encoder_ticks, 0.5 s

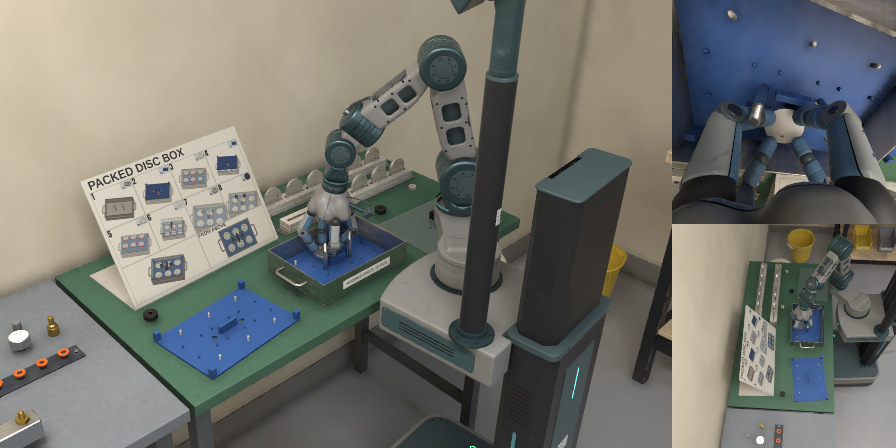R joints 48 -89 6 134 1 32 -15, 407 77 39, 11 8 -99, 56 82 13, 37, tips 0 -28 156, 29 0 156, 0 28 155, -27 0 156. Torso joints 579. Base. Camera -650 1221 1022, 57 -64 -51, -74 -67 0
2593,1035,2121,3575,2058,2408,1877,37,0,-28,156,29,0,156,0,28,155,-27,0,156,579,0,0,2048

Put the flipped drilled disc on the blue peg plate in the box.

2593,1036,2126,3577,2058,2402,1877,45,0,-32,158,33,0,158,0,33,158,-33,0,158,579,0,0,2048
